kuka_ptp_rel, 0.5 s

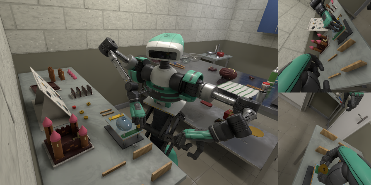R joints 142 21 -125 120 97 -26 34, 397 73 94, -1 -1 -100, 47 88 -1, 21, tips 16 29 124, 25 63 125, 6 67 125, -10 42 56, -22 41 51. L joints 101 82 -78 88 133 -74 -87, 518 367 188, 40 -13 -91, -4 99 -16, 16, tips 17 -26 107, 17 -69 108, 6 -44 74, -10 -40 66, -21 -39 60. Torso joints 206. Base. Camera 988 482 658, -72 -53 -45, -61 79 7

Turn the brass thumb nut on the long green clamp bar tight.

R: PTP_REL {A1 -1.25, A2 -7.93, A3 8.02, A4 2.44, A5 -18.37, A6 -29.40, A7 59.19}
R: GRIP(5.7)
R: SET_thumb({thumb_x -0.9, thumb_y -0.7, thumb_z 0.8})
L: PTP_REL {A1 0.03, A2 0.08, A3 0.02, A4 0.19, A5 -0.04, A6 0.05, A7 0.10}
L: GRIP(15.5)
